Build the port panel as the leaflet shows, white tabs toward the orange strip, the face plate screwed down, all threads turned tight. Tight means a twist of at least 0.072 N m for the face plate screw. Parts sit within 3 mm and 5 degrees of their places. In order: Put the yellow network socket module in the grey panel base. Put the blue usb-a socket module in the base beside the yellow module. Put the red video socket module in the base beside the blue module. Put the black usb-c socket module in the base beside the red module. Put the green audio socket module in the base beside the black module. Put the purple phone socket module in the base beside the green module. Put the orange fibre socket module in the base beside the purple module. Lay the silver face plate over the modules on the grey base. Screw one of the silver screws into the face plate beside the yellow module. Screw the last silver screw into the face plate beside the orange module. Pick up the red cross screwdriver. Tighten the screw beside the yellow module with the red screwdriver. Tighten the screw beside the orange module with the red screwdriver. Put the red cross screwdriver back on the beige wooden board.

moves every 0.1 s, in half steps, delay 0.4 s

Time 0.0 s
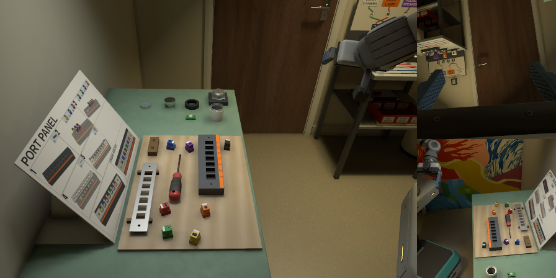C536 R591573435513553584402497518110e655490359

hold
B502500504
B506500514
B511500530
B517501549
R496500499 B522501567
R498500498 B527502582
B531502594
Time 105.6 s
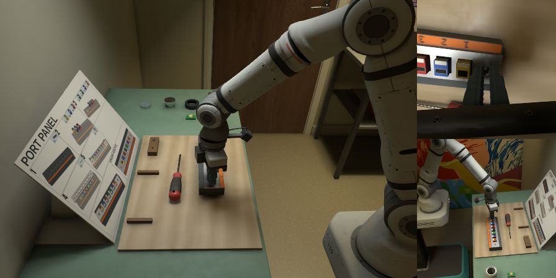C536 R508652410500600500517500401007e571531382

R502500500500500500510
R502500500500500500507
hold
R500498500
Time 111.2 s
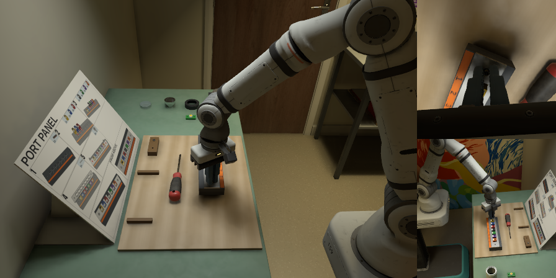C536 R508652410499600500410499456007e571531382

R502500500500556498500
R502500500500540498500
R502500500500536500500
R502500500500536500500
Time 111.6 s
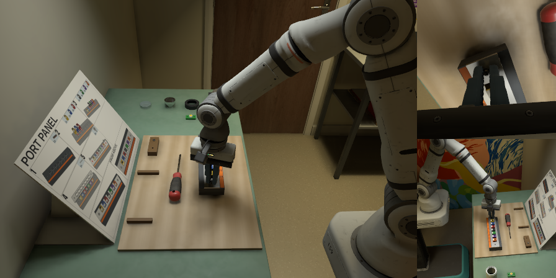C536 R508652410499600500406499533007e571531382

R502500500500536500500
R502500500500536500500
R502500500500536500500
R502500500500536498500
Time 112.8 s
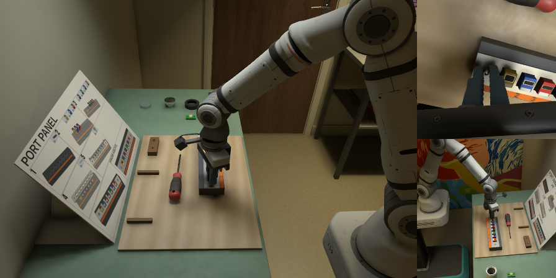C536 R508652410499600500465500594007e571531382

R502500500500610500500
R502500498500612500500
R502500498500612498500
R502500498500612498500
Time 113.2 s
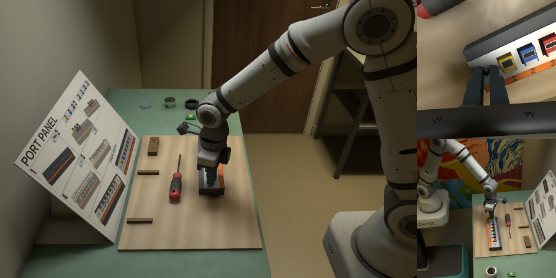C536 R508652410500600500540500591007e571531382

R502500498500612498500
R502500498500610500500
R500500498500610500500
R500500498500612500500
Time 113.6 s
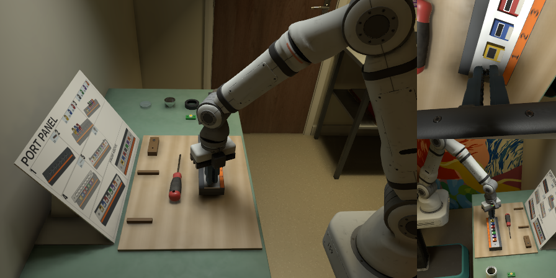C536 R508652410500600500594500533007e571531382

R500500498500612498500
R500500498500612498500
R500500498500610500500
R500500500502610500500
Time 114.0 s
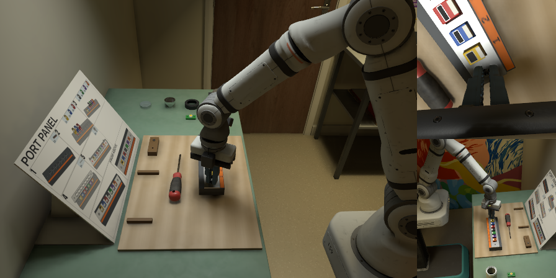C536 R508652410500600500589500455007e571531382

R500500500502606500500
R500500500500572500500
hold
hold
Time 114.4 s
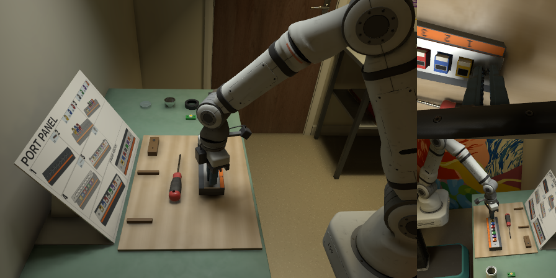C536 R508652410500600499528500404007e571531383

R500500500500500500500
hold
R500500500500500500510
R500500500500500500507
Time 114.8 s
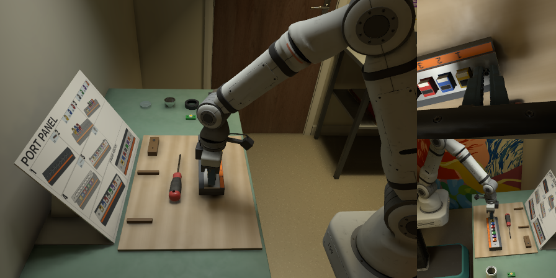C536 R508652410500600500487499401007e571531383

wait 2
R500500500500494500500
R500498500500460500500
R500498500500418500500
R500500500500394500500
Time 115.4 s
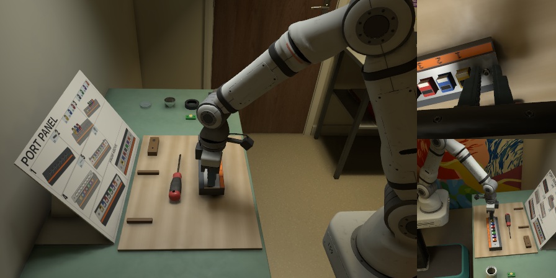C536 R508653410500600500487499401014e571531383

R500500500500388500500
R500500500498388500500
R500500500498390500500
R500500500500390500500
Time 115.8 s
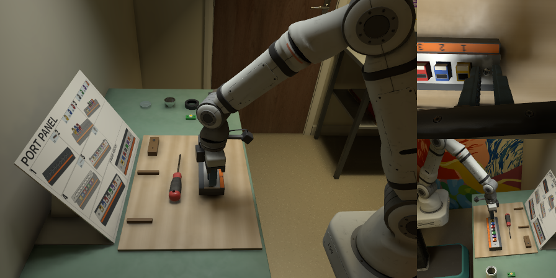C536 R508652410500600500526500403014e571531382

R500500500500388502500
R502498500498388502500
R502500500498388500500
R500500500500390500500
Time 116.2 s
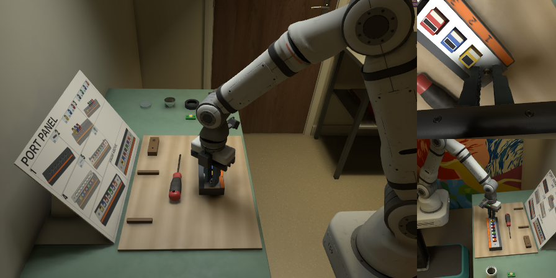C536 R508653410500600500588500452014e571531382

R500500500500390500500
R500498500500388500500
R500500500500388500500
R500500500500388500500
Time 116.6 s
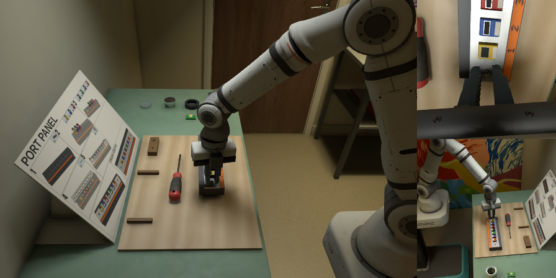C536 R508653410500600500595500531014e571531382

R500500500500390500500
R500500500498390500500
R500500500498392500500
R500500500500416500500
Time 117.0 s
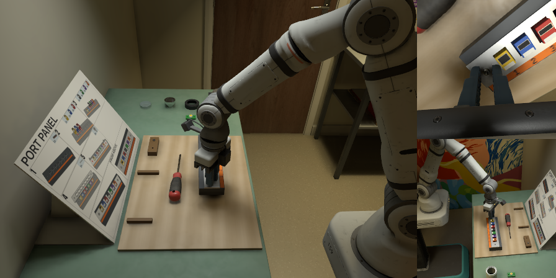C536 R508652410500600500543500591014e571531382

R500498500500444500500
R500498500500458500500
R500500500500462500500
R500500500500464500500
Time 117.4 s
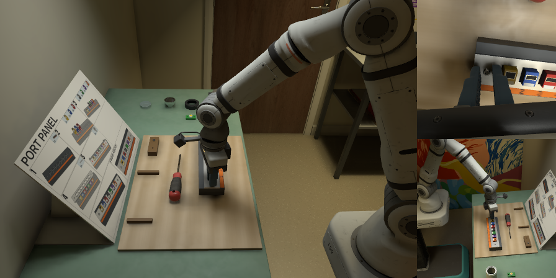C536 R508653410500600499466501594014e571531383

R500500500500464500500
R500500500500464500500
R502500500500464500500
R502500500500464500500
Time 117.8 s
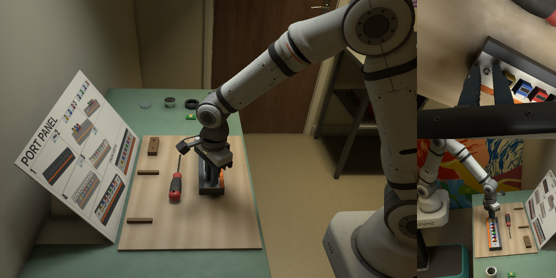C536 R508652410500600500439500579014e571531382

R500500500500464502500
R500500500500464502500
R500498500500464500500
R500498500500464500500
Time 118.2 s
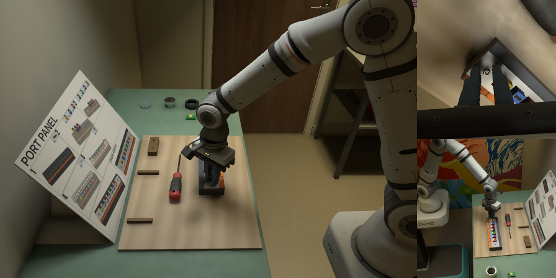C536 R508653410500600500420500560014e571531382

R500500500500464500500
R500500500500464500500
R500500500500464500500
R500500500500462500500
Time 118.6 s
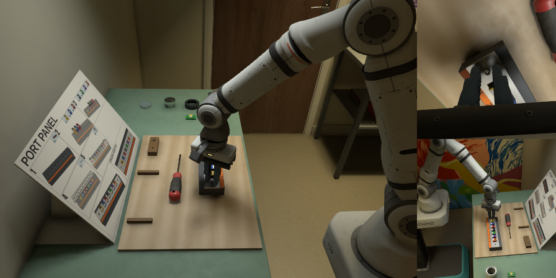C536 R508652410500600500407500537014e571531382

R500500500500460500500
R500500500500436500500
R500500500498408500500
R500500500498394500500
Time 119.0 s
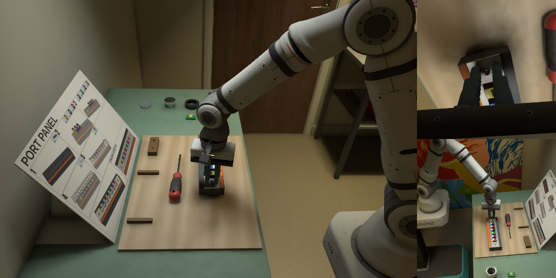C536 R508652410500600500401500511014e571531382

R500500500500394500500
R500498500500430500500
R500498500500472500500
hold
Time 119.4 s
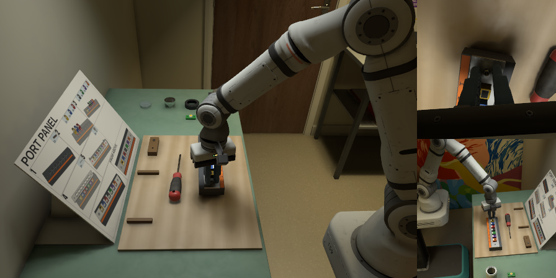C536 R508653410500600499409500458014e571531382

R502500500500500500486
hold
R500500500
hold
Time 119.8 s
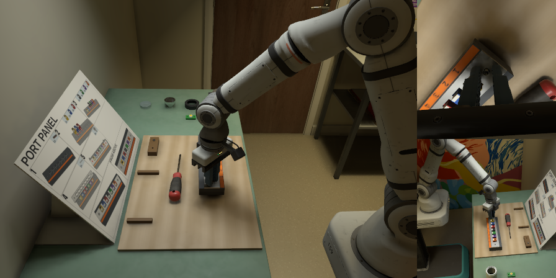C536 R508652410500600500434500425014e571531382

R500500500500504500500
R500500500500540500500
R500500500500584500500
R500500500502606500500
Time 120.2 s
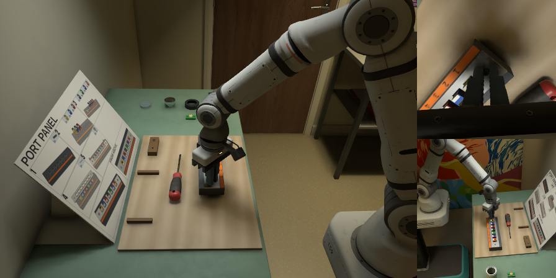C536 R508652410500600500434500425007e571531382

R500500500502610500500
R500500500500612500500
R500500500500608500500
R500500500500584500500
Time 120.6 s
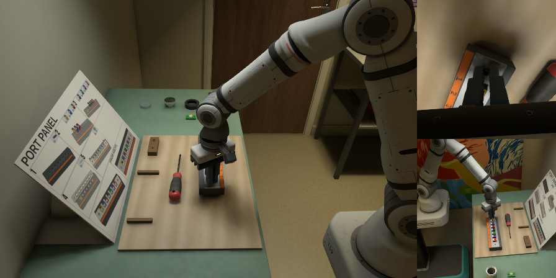C536 R508652410500600499410500457007e571531383

R500500500500556498500
R502500500500540498500
R502500500500536500500
R502500500500536500500
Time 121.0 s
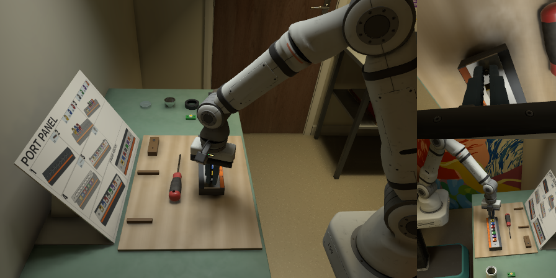C536 R508652410499600500405500533007e571531382

R502500500500538500500
R502500500500538498500
R502500500500536498500
R502500500500536500500
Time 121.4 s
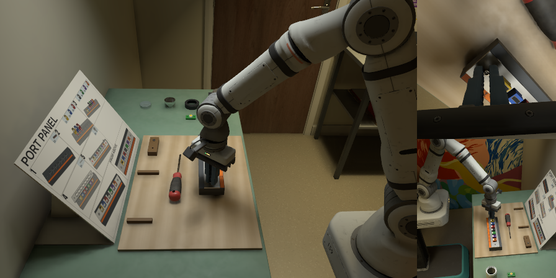C536 R508652410499600500420500560007e571531382

R502500500500536500500
R502500500500536498500
R502500500500540498500
R502500500500564500500
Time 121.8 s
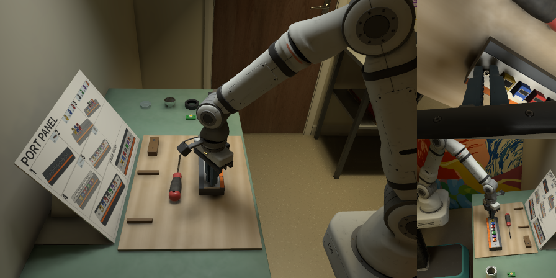C536 R508653410500600500439500579007e571531382

R502500500500592500500
R502500500500606500500
R502500500500608498500
R502500500500584498500
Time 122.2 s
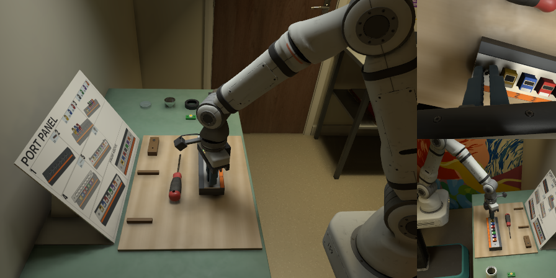C536 R508653410500600500465500594007e571531382

R502500498500556500500
R502500498500540500500
R502500498500536500500
R502500498500536498500
